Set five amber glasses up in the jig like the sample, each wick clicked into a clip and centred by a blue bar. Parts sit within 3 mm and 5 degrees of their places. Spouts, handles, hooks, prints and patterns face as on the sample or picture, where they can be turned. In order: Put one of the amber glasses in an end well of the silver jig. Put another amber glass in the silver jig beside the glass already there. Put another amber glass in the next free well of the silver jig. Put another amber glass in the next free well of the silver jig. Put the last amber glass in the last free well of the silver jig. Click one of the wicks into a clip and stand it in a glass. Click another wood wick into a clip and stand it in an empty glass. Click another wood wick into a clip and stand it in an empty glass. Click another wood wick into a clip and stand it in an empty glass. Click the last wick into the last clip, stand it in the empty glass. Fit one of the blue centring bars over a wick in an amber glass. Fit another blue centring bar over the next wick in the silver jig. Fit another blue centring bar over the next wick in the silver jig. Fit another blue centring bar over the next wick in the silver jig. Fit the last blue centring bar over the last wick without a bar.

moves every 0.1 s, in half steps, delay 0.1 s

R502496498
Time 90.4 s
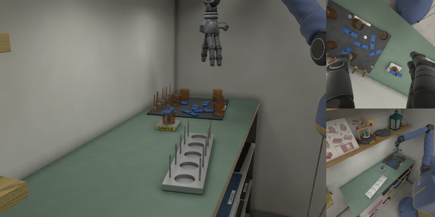C515 R551534611500600499517499401152t500408677i515590678m485590678e641429674

B501504503
B504513510
B507525519
B510537528
B512547537
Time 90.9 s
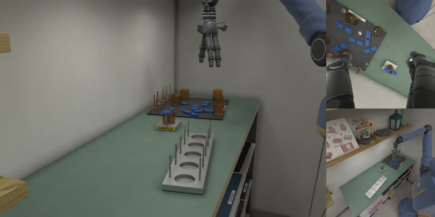C515 R546534598500600499521499402152t500408677i515590678m485590678e635429666

B513555543
B514560546
B515563548
B515560547
B515558545
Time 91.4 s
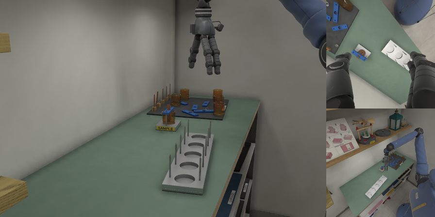C515 R534534540500600499537499407152t500408677i515590678m485590678e612428625

B513551539
B511542533
B508530524
B505518514
hold
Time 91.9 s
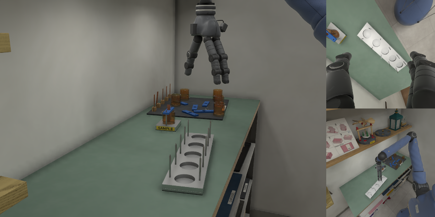C515 R531534497500600500548500412152t500408677i515590678m485590678e597429588

hold
hold
hold
hold
hold
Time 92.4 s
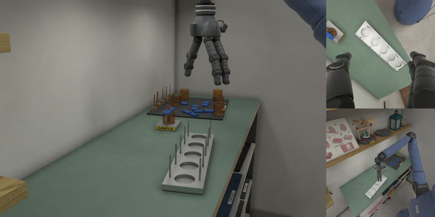C515 R530534496500600499548499412152t500408677i515590678m485590678e595429585

hold
hold
R505500509500502500500t500507500i500494500m500494500e507502507
R510506521500504500500t500512500i500488500m500488500e521498510
R518512542500508500500t500511500i500489500m500489500e544490519
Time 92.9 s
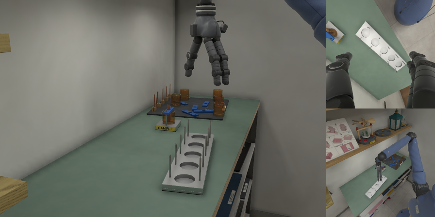C515 R531534498500600499547499412151t500413677i515586679m485586679e596428585

R523518565500512500500t500509499i500490499m500490499e564486525
R529524584500516502500t500507499i500489499m500489499e566510545
R530530596500518502500t500506500i500489500m500489500
R531534600502518500500t500506500i500488500m500488500e562536559
R531534602502518500500t500507500i500488500m500488500e568524544
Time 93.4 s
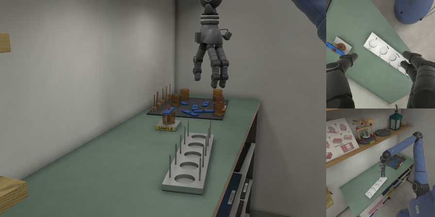C515 R537541518500600498535498406118t500427677i515567678m485567678e612430595

R533530600502520500500t500508500i500488500m500488500e572524542
R533530600502520500500t500508500i500488500m500488500
R533532602502520500500t500509500i500488500m500488500
R531532602504518500500t500509500i500490500m500490500
R533530602504518498500t500509500i500495500m500495500
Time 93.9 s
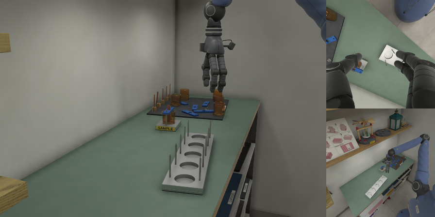C515 R545551546499600498518498402087t500439677i515549678m485549678e632438608

R531528600502518498500t500509500i500496500m500496500
R531526600502520500500t500510500i500498500m500498500
R531524602504520500500t500501500i500497500m500497500
R533522604504518500500t500507499i500493499m500493499
R533520602502518500500t500501500i500499500m500499500
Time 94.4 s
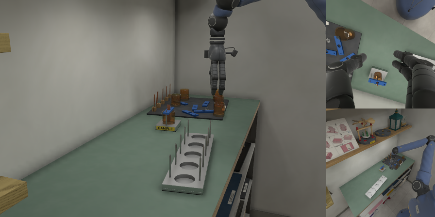C515 R552559571500600499502499400071t500451677i515544678m485544678e651441612

R531518606502520500500t500508500i500497500m500497500
R529520604502520500500t500502500i500503500m500503500
R528522596502518500500t500501500i500503500m500503500
R527526585504516500500
R519534562504512500500
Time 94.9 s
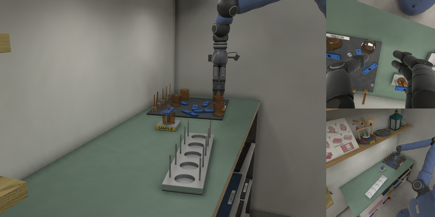C515 R561566601500600499483499401065t500455676i515543678m485543678e665443613

R510542533502506500500
R502536514
R500522502
R500508498
hold
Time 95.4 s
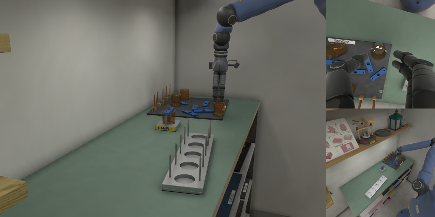C515 R563575609500600499479499402066t500455676i515544678m485544678e666446615

hold
hold
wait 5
R501496494
R501494494
hold
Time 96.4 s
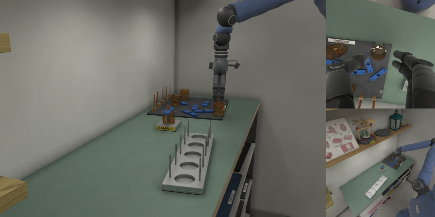C515 R563575609500600500479500402066t500455676i515544678m485544678e666446615

hold
hold
hold
R498500498
hold
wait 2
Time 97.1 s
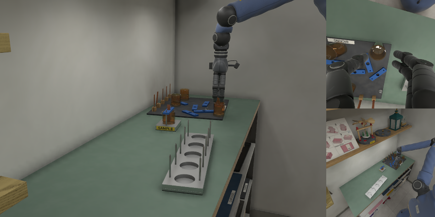C515 R563575608500600500479500402066t500455676i515544678m485544678e666447615

R504506504
R507516511t500503500i500497500m500497500
R507530511i500498500m500498500
R505538507i500497500m500497500
R502534502t500504500i500497500m500497500
R500522498t500501500i500499500m500499500
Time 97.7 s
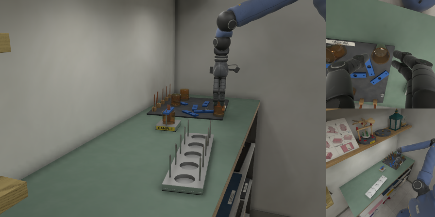C515 R564581611500600500479500402062t500458677i515542678m485542678e665449617

hold
R502500496t500499500
hold
Rt500509500i500492500m500492500
Rt500512500i500488500m500488500
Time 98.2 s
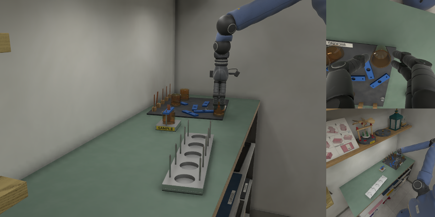C515 R564585611500600500479500402059t500459677i515541678m485541678e665450617

Rt500507500i500493500m500493500
Rt500501499i500500499m500500499
Rt500506498i500497499m500498499
Rt500511496i500493498m500494498
Rt500510497
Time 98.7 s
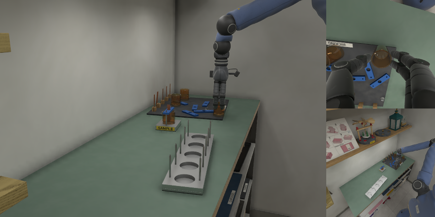C515 R564585611500600500479500402047t500465676i515535678m485535678e665450617

Rt500511497i500490498m500491498
Rt500510498
hold
hold
R500486498
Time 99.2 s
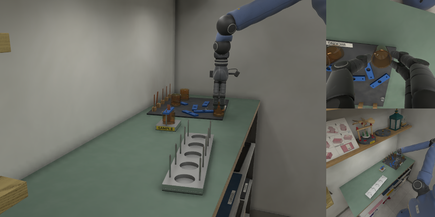C515 R564585611500600500479500402045t500466676i515534678m485534677e665450617

R498474496
R494462477
R489456455
R478458427500500498500
R472466406
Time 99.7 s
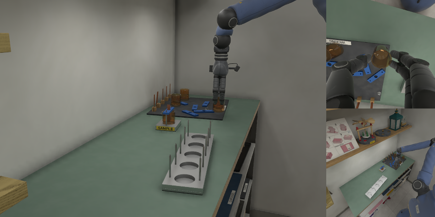C515 R562577604499600500479500402045t500466676i515534678m485534677e665448616

R469472396
R469472394500500500500
R471472396
R471470398
R469470396
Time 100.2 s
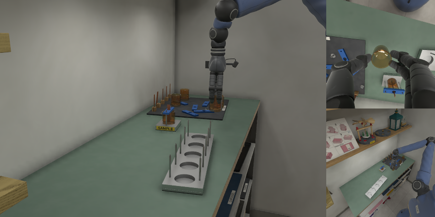C515 R554569577500600501479501402045t500466676i515534678m485534677e652447616

R469472396
R469472396500500500500
R471472396
R471474394
R471478396
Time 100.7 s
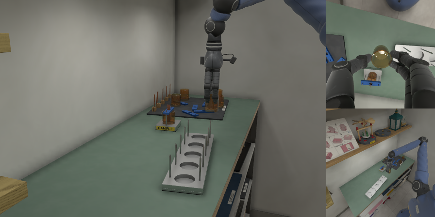C515 R546563549500600501479501402045t500466676i515534678m485534677e631449614

R472482404
R475484411e413528485
R479486419e419534485
R480488427e430518480
R481488432e445488468
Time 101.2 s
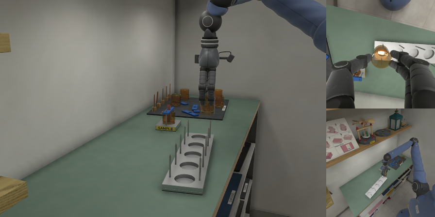C515 R538559525501600501479501402045t500466676i515534678m485534677e606454609

R483488432e459448447
R482490428e464436438
R480490425e460452441
R478494423
R475496417
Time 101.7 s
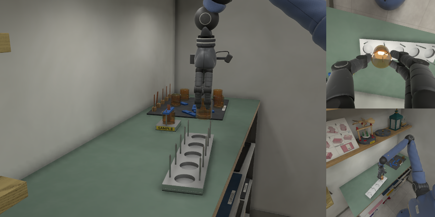C515 R533558505501600501479501402045t500466676i515534678m485534677e592440593

R474494409
R473494400
R471494394
R469496394
R469496396
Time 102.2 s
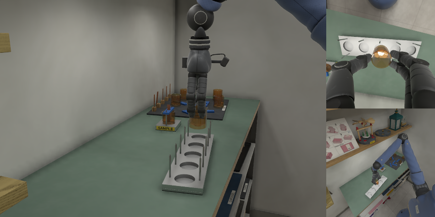C515 R525558479501600501479501402045t500466676i515534678m485534677e576430570

R469496396
R469498394
R471510398
R473528413e446516422
R482554442e429560464
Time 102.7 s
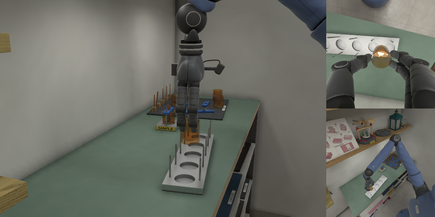C515 R516560451501600501479501402045t500466676i515534678m485534677e563424543

R491570471e426586500
R497570494e436590517
R500556500e454570513
R504536500e475542507
R504518498e488520501
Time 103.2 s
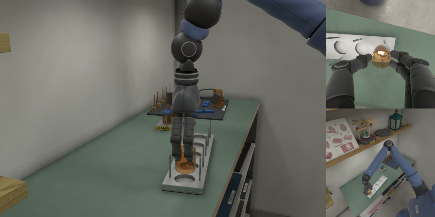C515 R514577446501600500479501402045t500466676i515534678m485534677e547441538

Re494510499
hold
R502496500
hold
hold
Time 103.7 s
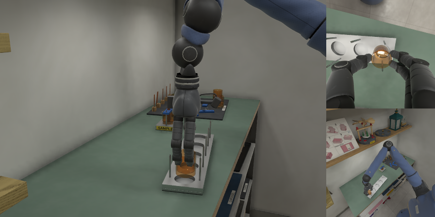C515 R514579445501600500479500402045t500466676i515534678m485534677e545443539

hold
hold
hold
hold
R504496500
hold
R504496500
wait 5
R501500494
R497506488
R497514488
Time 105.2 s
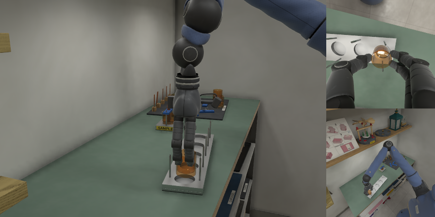C515 R514580445501600500479500402045t500466676i515534678m485534677e545443538

R499518492
R502516496
R504512498
R504506500
hold
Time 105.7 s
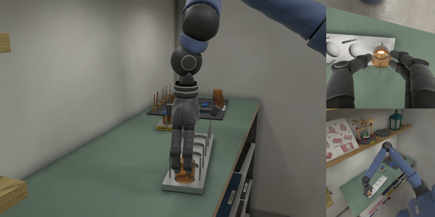C515 R514584444501600500479500402045t500466676i515534678m485534677e543445535

hold
R502496498
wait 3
Rt500505499i500495499m500496499
Rt500499500i500499500m500499500
Rt500499500i500502500m500502500
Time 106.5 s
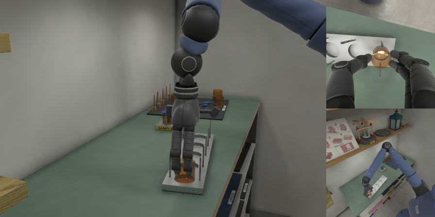C515 R514585444501600500479500402045t500466676i515534678m485534677e543445535

Rt500498500i500503500m500503500
Rt500497500i500504500m500504500
hold
R502498500t500498500
Rt500498500
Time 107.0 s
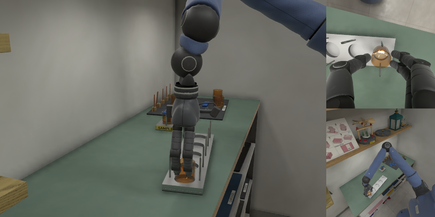C515 R514585444501600500479500402054t500461677i515538678m485538678e543445536

hold
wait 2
R502486498m500501500
R502472498
R504448498
R506430505t500496500i500505500m500505500
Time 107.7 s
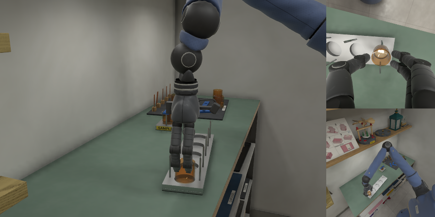C515 R513581444501600500479500402056t500460676i515538678m485539678e544444536

R511424531t500495500e533478544
R519436562502500500500e539490571
R527462587i500502500e540508591
R529486602
R529496606
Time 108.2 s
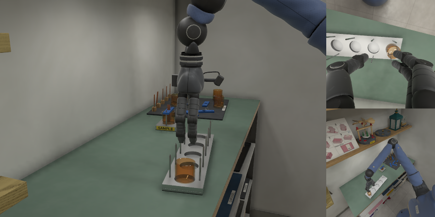C515 R518567458500600500479500402065t500455676i515543678m485543677e554440551

R531498604
R533498604
R533498608e549560608
R531496606
R529498600
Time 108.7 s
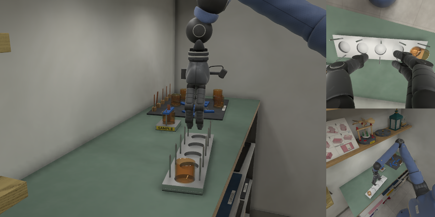C515 R526566487500600499479499402065t500455676i515543678m485543677e567451581

R524498579
R518498558
R515498548
R515498546e528536539
R517498548e537518534
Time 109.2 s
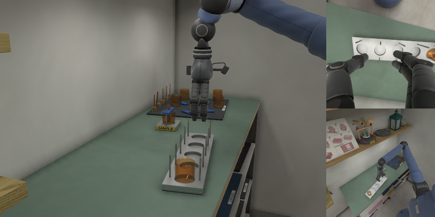C515 R531567506500600500479500402065t500455676i515543678m485543677e578467600

R517496548e543504531
R517496546e545500529
R515498546e545498527
R513498548e550486523
R515496552e560472521
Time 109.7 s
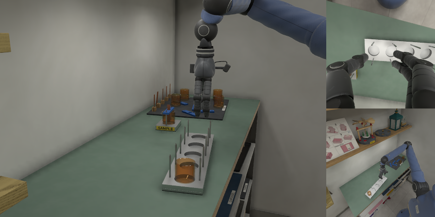C515 R534567519500600500479500402065t500455676i515543678m485543677e590469609

R518496554e569456515
R522496557e577442510
R521496563500502500500e585426499
R524496575e590436502
R525494585e591462512
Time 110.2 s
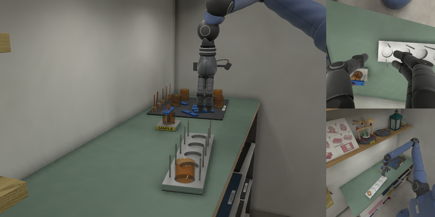C515 R539567535501600500478500402065t500455676i515543678m485543677e609455611

R528496596e595478516
R531496602e593480512
R533496604e590478508
R533496604
R531496604
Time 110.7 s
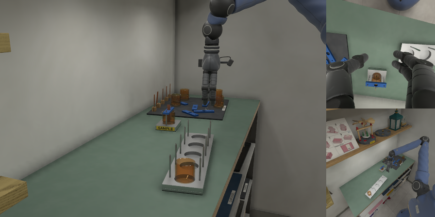C515 R546566562500600500478500402065t500455676i515543678m485543677e635447614

R531496606
R531496604
R531496604
R531496606
R529496606500500500500
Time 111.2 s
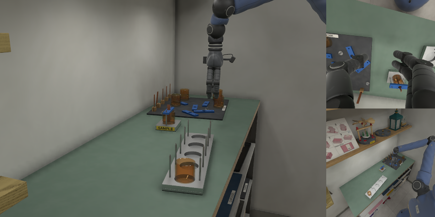C515 R554566591500600500478500402065t500455676i515543678m485543677e655443613

R529498604
R531498604
R529496602
R529496604
R529496604
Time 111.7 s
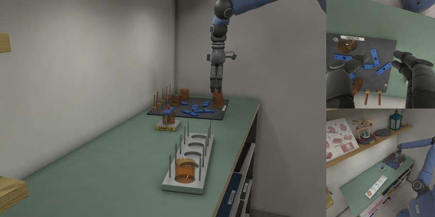C515 R562566620500600499479499402065t500455676i515543678m485543677e666441612

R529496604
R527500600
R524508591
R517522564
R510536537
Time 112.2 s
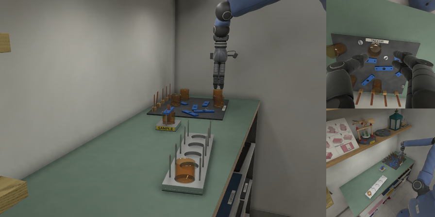C515 R570568646500600499478499402065t500455676i515543678m485543677e669440611

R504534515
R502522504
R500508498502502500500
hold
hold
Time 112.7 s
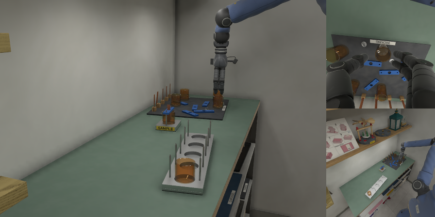C515 R571574650500600500478500402065t500455676i515543678m485543677e668444613

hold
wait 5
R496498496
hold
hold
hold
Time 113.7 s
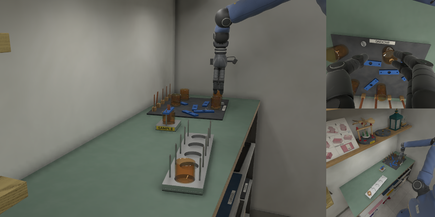C515 R570574650500600500478500403065t500455676i515543678m485543677e667444613

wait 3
R495498489
R490498481
R485498470
R482498466
R485498470
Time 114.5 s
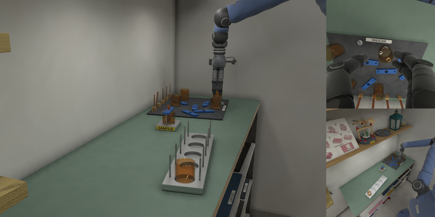C515 R568575646500600500478500403065t500455676i515543678m485543677e666444614

R490498479
R495498489
hold
hold
hold
hold
